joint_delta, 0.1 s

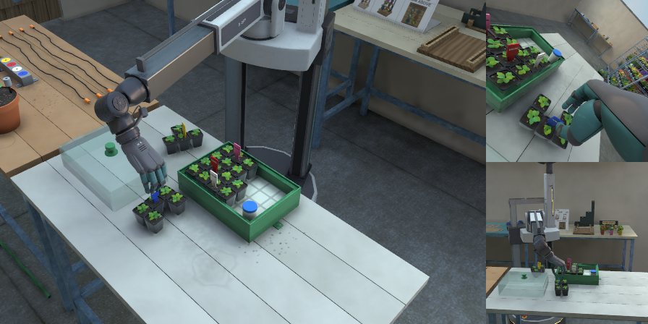R joints 9 88 302 37 -83 -84, 841 -6 963, 0 0 -100, 30 95 0, 28, tips 15 27 122, 21 69 123, 4 69 123, -13 69 119, -28 71 108. Torso joints 696. Base. Camera 1669 560 1852, -72 -27 -64, -37 93 2

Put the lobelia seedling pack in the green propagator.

R500494501501505496494t500504500i500496500m500496500r500495500l500496500 B500500500
